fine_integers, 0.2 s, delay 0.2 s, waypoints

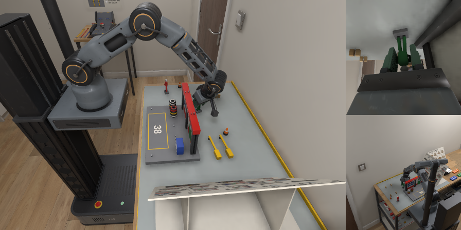R 542 26 64, -22 42 -88, -88 -47 0, 31. Base. Camera 375 -661 609, 4 74 -67, 100 -5 1
54155,2593,6400,-24249,14530,6100,3120,0,0,0

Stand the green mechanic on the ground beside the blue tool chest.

54876,2433,7944,-23192,15827,5841,38,8,1,2
